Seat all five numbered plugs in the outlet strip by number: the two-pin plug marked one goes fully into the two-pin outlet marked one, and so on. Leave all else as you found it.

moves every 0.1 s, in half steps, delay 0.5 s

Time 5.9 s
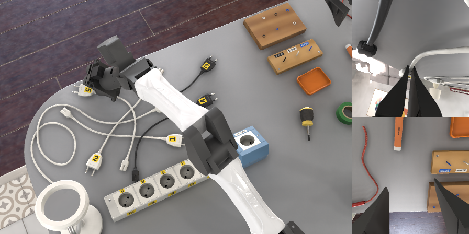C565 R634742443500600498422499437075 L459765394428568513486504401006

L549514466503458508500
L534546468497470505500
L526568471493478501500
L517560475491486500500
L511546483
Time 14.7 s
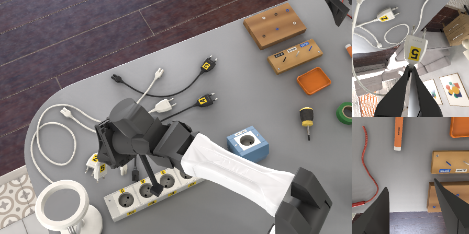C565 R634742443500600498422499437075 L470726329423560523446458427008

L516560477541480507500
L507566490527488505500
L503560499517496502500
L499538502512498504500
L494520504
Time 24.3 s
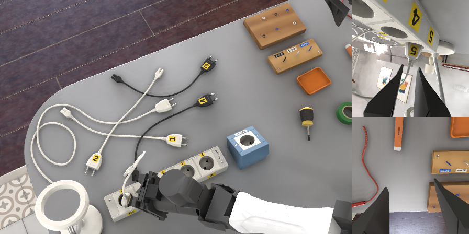C565 R634742443500600498422499437075 L491746315419554523474503403024

L621514654506478382500
L624524649497468377500
L621534645488460377500
L620546640479454379500
L613556634470450383500
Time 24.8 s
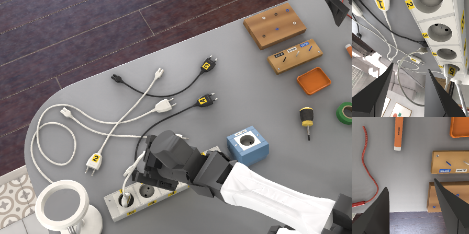C565 R634742443500600498422499437075 L503742340450577539473528408055

L605564625464450394500
L591568616463452405500
L580566599466458422500
L567562579469466437500
L556560553476474454500
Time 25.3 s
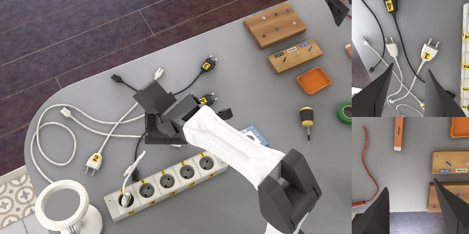C565 R634742443500600498422499437075 L517746367495593535502536407055

L544556532481480466500
L532544516
L522534509490490484500
hold
L513520505496496491500
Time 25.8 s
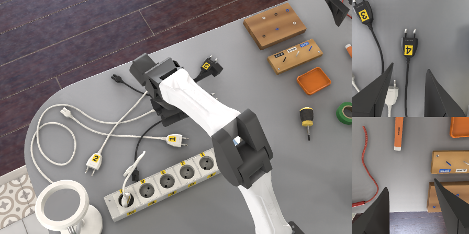C565 R634742443500600498422499437075 L529758386529593522531512406055

hold
hold
L512526506499498493500
L512538508501498494500
L514548507
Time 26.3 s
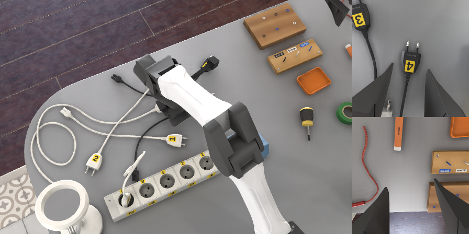C565 R634742443500600498422499437075 L533763388537591519538504408055

L516556504499498493500
L516554504
L514548503
L513540505498498495500
L512534504
L512530504
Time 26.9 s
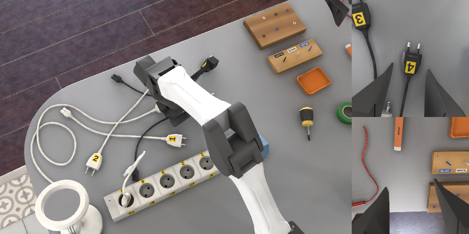C565 R634742443500600498422499437075 L533765388537591519539504408055

hold
hold
L513526502496500494460
L513526502496500494460
L513526502496500494461
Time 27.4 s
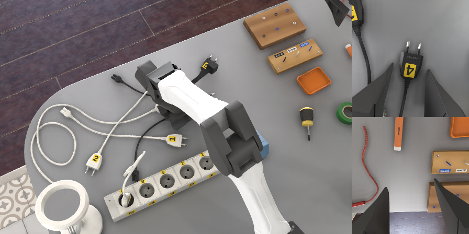C565 R634742443500600498422499437075 L533769388537591520540504408055

hold
hold
hold
L511482505499502497500
L505442507504504502500
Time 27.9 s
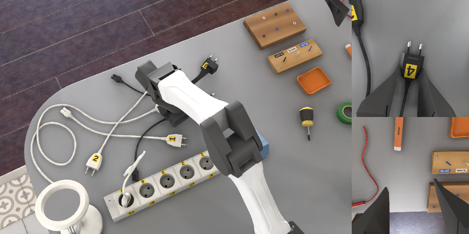C565 R634742443500600498422499437075 L534769388538591520540503408034

L483410503512510515500
L457384496522518531500
L438370477534526549500
L423360454542532564500
L415356434544534576500
L410368416542534584500
L411388405537534591500
L410406404532534595500
L408420399527534601500
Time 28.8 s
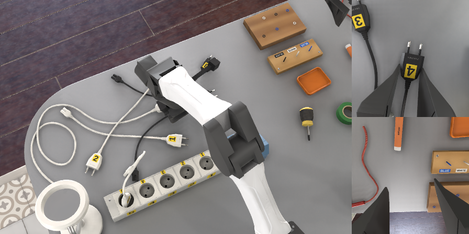C565 R634742443500600498422499437075 L531760388532592523534512407034

L403430395520532607500
L399446386509528610500
L398462378499524612500
L400482370487520613500
L402498362478514610500
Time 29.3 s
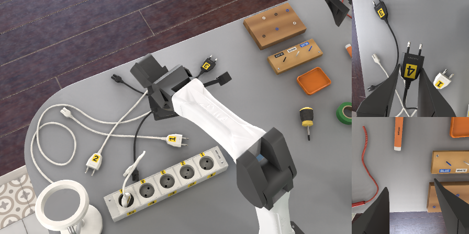C565 R634742443500600498422499437075 L519738374500591542509541409034

L405512355470508608500
L409514353466502606500
L412506356465494603500
L417494363469488601500
L423488387476484591500
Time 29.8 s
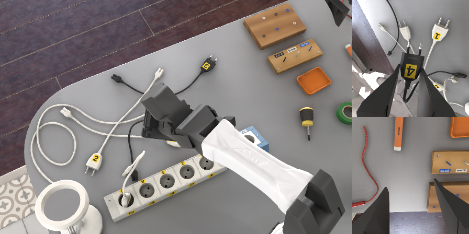C565 R634742443500600498422499437075 L508732354461579548476542412034

L431488411482484579500
L446508439
L461528462493492539500
L474536476496494525500
L483536485496496516500
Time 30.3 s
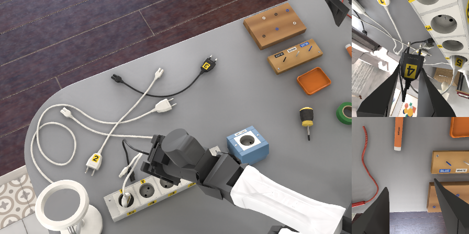C565 R634742443500600498422499437075 L499740330429560536463511408034

L487530491497496510500
L490520493
hold
hold
L494502495
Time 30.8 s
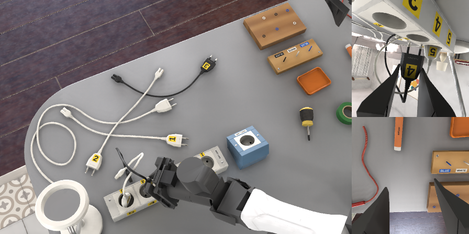C565 R634742443500600498422499437075 L494746321415544529466496406034

hold
hold
L496508494497498501500
hold
hold
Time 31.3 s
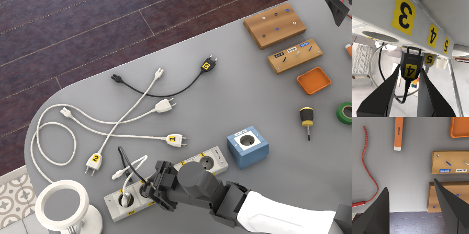C565 R634742443500600498422499437075 L493749321414542528467495406034

hold
hold
hold
hold
hold
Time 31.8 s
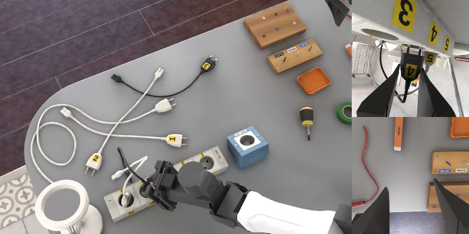C565 R634742443500600498422499437075 L492748321414542528467495406034

hold
hold
hold
hold
L498506499499500502500
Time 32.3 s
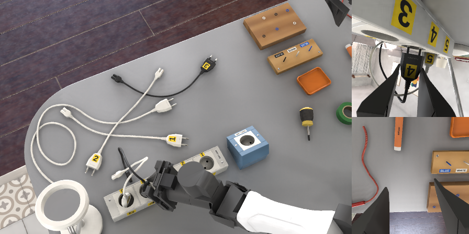C565 R634742443500600498422499437075 L492749321414542528467495406034

L501510503500504500500
L502512505
L504514506500506500500
hold
L503514504
hold
L501512503
L501512503
